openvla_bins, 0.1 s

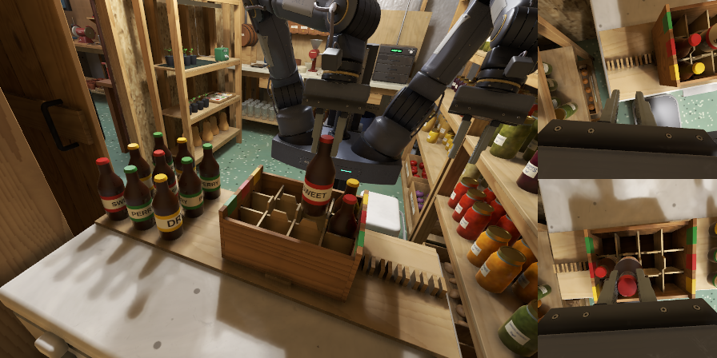R 108 -59 491, -14 94 30, -93 -23 29, 26. L 381 -47 497, -26 93 27, -80 -36 48, 23. Base. Camera 500, 5 -84 -53

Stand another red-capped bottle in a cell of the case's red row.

128 136 133 128 128 128 0 128 128 128 128 128 128 54 128 128 128
